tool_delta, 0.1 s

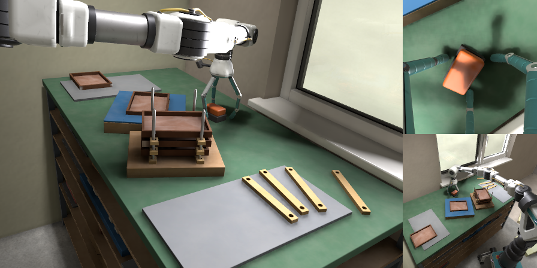R 96 475 1148, 0 100 0, 74 0 67, 91, tips 0 -52 199, 45 26 200, -45 26 199. Base. Camera 1290, 4 44 90, 100 -8 0

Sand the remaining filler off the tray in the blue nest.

R499500504500500500501t500500500i500500500m500500500 B500500500
